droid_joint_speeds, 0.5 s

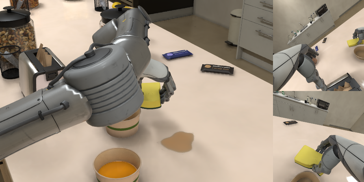R joints 105 40 -87 80 -107 71 -81, 728 -7 115, 12 25 -96, 89 -45 -1, 44, tips 13 17 134, 25 78 136, 7 78 135, -12 74 132. L joints 98 82 -49 114 93 -97 56, 570 309 358, 0 0 -100, -100 0 0, 104, tips 9 10 133, 25 -112 135, 7 -113 135, -11 -113 131. Torso joints 624. Camera 259 -770 614, 42 77 -48, 87 -49 -2

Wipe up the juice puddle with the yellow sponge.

[-0.42, 0.19, 0.16, -0.47, 0.35, -0.63, -1.40, 0.71, 0.000, 0.000, 0.000, 0.000, 0.000, 0.000, 0.000, 0.000, 0.000, 0.000, 0.000, 0.000, 0.00, 0.00, 0.00, 0.00, 0.00, 0.00, 0.00, 0.00, 0.000, 0.000, 0.000, 0.000, 0.000, 0.000, 0.000, 0.000, 0.000, 0.000, 0.000, 0.000, 0.000]
